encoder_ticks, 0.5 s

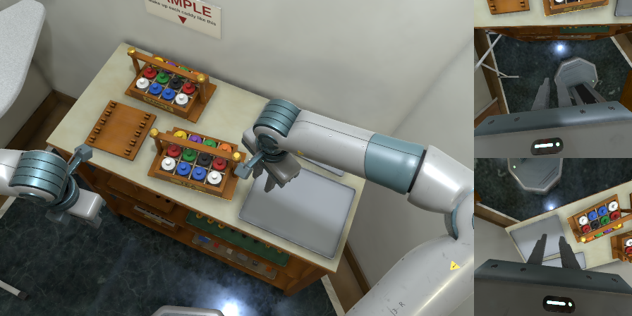R joints 131 40 -120 117 -63 76 113, 514 -205 268, 1 0 -100, 75 67 1, 33. L joints 111 45 -87 137 -68 91 -100, 392 180 248, 0 0 -100, -23 -97 0, 17. Torso joints 659. Base. Camera 175 -137 1087, 43 0 -90, 7 -100 3
3543,2502,684,3374,1331,2915,3339,33,3305,2556,1055,3610,1278,3081,911,17,659,0,0,2048

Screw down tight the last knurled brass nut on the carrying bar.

3553,2520,683,3398,1335,2922,3345,33,3305,2556,1055,3610,1278,3081,911,17,659,0,0,2048
